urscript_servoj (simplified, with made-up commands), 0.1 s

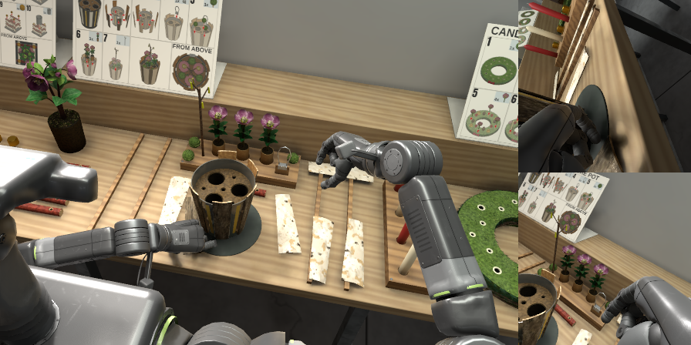R joints 132 84 -110 105 114 -60 10, 436 -340 1177, 5 39 -92, 95 28 16, 26, tips 15 18 124, 15 76 125, 6 43 74, -10 40 66, -21 39 60. L joints 38 19 -68 113 15 -65 -4, 407 -61 863, 50 8 -86, -28 96 -7, 33, tips 15 -14 109, 16 -80 110, 6 -43 74, -10 -40 66, -22 -39 59. Torso joints 326. Base. Camera -176 -280 1796, 68 8 -73, 17 -98 6
right: servoj([2.3004, 1.4630, -1.9250, 1.8406, 1.9857, -1.0407, 0.1751])
right: rq_move(186)
right: set_thumb([0.015, 0.018, 0.124])
right: set_index([0.015, 0.076, 0.125])
right: set_middle([0.006, 0.043, 0.074])
right: set_ring([-0.010, 0.040, 0.066])
right: set_little([-0.021, 0.039, 0.060])
left: servoj([0.6687, 0.3295, -1.1826, 1.9725, 0.2615, -1.1417, -0.0738])
left: rq_move(167)
left: set_thumb([0.015, -0.014, 0.109])
left: set_index([0.016, -0.080, 0.110])
left: set_middle([0.006, -0.043, 0.074])
left: set_ring([-0.010, -0.040, 0.066])
left: set_little([-0.022, -0.039, 0.059])
set_torso([0.326])
set_base([0.000, 0.000, 0.0000])

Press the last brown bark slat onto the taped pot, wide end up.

right: servoj([2.3000, 1.4626, -1.9253, 1.8396, 1.9862, -1.0403, 0.1742])
right: rq_move(185)
right: set_thumb([0.015, 0.019, 0.124])
right: set_index([0.015, 0.075, 0.125])
right: set_ring([-0.010, 0.041, 0.065])
left: servoj([0.6629, 0.3299, -1.1853, 1.9660, 0.2559, -1.1327, -0.0734])
left: rq_move(180)
left: set_thumb([0.015, -0.019, 0.109])
left: set_index([0.016, -0.075, 0.109])
left: set_middle([0.006, -0.043, 0.073])
left: set_ring([-0.010, -0.040, 0.065])
left: set_little([-0.021, -0.039, 0.058])
set_base([0.000, 0.000, 0.0001])
